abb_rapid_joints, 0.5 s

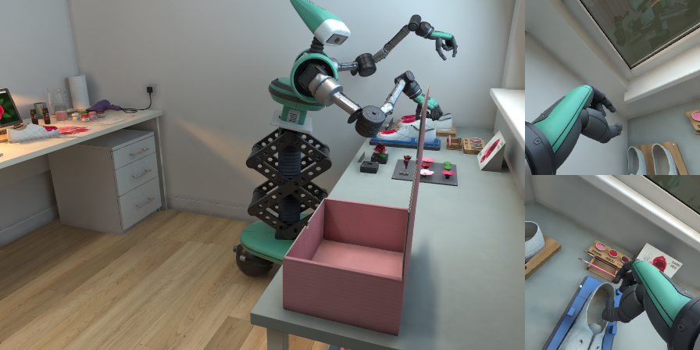R joints 65 32 -50 111 28 -94 74, 578 -86 104, 9 18 -98, 95 -31 3, 18, tips 17 24 107, 17 70 108, 7 44 74, -10 41 66, -21 39 59. L joints 99 25 -48 82 38 -86 37, 699 126 366, 35 0 -94, -94 1 -35, 13, tips 15 -27 124, 15 -67 125, 6 -43 74, -10 -40 66, -21 -39 60. Torso joints 165. Base. Camera 51 -1978 519, -10 94 -34, 99 10 -2
T_ROB_R: MoveAbsJ [64.7,32.2,-50.0,111.2,27.9,-94.4,73.7], vmax, fine, tool0;
T_ROB_R: g_MoveTo 17.7;
T_ROB_R: Set_thumb [16.7,24.2,106.6];
T_ROB_R: Set_index [17.0,70.1,108.0];
T_ROB_R: Set_middle [6.5,43.7,74.4];
T_ROB_R: Set_ring [-10.1,40.6,65.9];
T_ROB_R: Set_little [-21.4,38.8,59.3];
T_ROB_L: MoveAbsJ [99.4,25.1,-48.2,81.8,37.8,-85.9,36.7], vmax, fine, tool0;
T_ROB_L: g_MoveTo 13.5;
T_ROB_L: Set_thumb [15.3,-26.6,123.8];
T_ROB_L: Set_index [15.1,-66.6,125.3];
T_ROB_L: Set_middle [6.4,-43.4,73.8];
T_ROB_L: Set_ring [-9.9,-40.0,66.2];
T_ROB_L: Set_little [-21.1,-39.3,59.5];
Set_torso [165.3];
Set_base [0.0,0.0,0.0];

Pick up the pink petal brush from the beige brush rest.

T_ROB_R: MoveAbsJ [69.5,24.3,-53.4,96.3,24.0,-86.7,70.8], vmax, fine, tool0;
T_ROB_R: g_MoveTo 9.9;
T_ROB_R: Set_thumb [17.4,27.7,105.0];
T_ROB_R: Set_index [18.8,58.6,106.1];
T_ROB_R: Set_middle [6.5,43.5,74.1];
T_ROB_R: Set_ring [-10.1,40.6,65.6];
T_ROB_R: Set_little [-21.4,38.8,58.2];
T_ROB_L: g_MoveTo 13.7;
T_ROB_L: Set_thumb [15.3,-26.7,123.8];
T_ROB_L: Set_index [14.8,-66.8,125.7];
T_ROB_L: Set_middle [6.4,-43.6,73.2];
T_ROB_L: Set_ring [-9.9,-39.9,66.2];
T_ROB_L: Set_little [-21.6,-39.3,59.4];
Set_base [0.0,-0.1,0.0];
